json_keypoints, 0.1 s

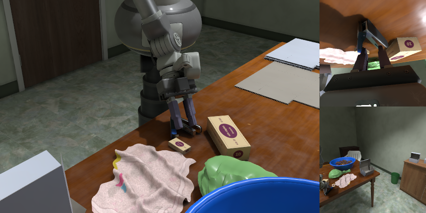R 574 21 36, 62 19 -76, -33 94 -3, 31. Camera 1386 -138 539, -87 10 -48, 10 99 2
{"arm": {"points": [500.1, -1.6, 127.7, 582.3, -2.9, 36.7, 565.6, 45.4, 35.3]}}

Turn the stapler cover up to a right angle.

{"arm": {"points": [501.2, -7.9, 123.4, 582.8, -16.9, 31.1, 569.0, 40.4, 32.1]}}
